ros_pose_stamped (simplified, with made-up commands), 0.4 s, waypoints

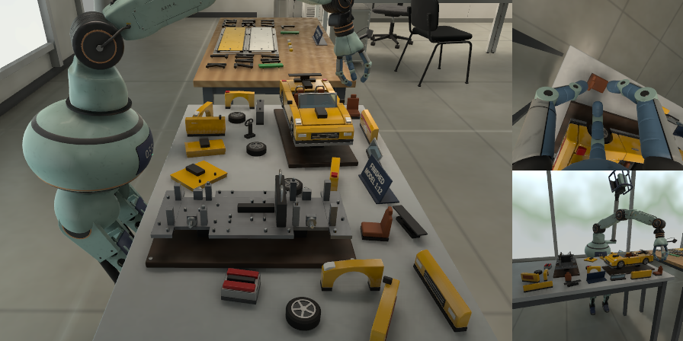R 683 278 121, 31 -1 -95, -1 -100 1, 34, tips 0 -25 147, 21 12 146, -21 12 146. Base. Camera 396 -1085 550, -2 87 -49, 100 2 0
pose: {position: {x: 0.6834, y: 0.2778, z: 0.1214}, orientation: {x: 0.988, y: -0.002, z: 0.157, w: 0.007}}
gripper: {position: 0.0338}
thumb: {thumb_x: 0.0000, thumb_y: -0.0253, thumb_z: 0.1468}
index: {index_x: 0.0214, index_y: 0.0124, index_z: 0.1465}
middle: {middle_x: -0.0214, middle_y: 0.0124, middle_z: 0.1465}
base: {forward: 0.0000, left: 0.0000, turn_left: 0.000}

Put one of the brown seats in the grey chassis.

pose: {position: {x: 0.6845, y: 0.2766, z: 0.0652}, orientation: {x: 0.987, y: 0.003, z: 0.158, w: 0.006}}
gripper: {position: 0.0339}
thumb: {thumb_x: 0.0000, thumb_y: -0.0253, thumb_z: 0.1461}
index: {index_x: 0.0214, index_y: 0.0126, index_z: 0.1470}
middle: {middle_x: -0.0214, middle_y: 0.0126, middle_z: 0.1470}
base: {forward: 0.0001, left: 0.0000, turn_left: 0.000}
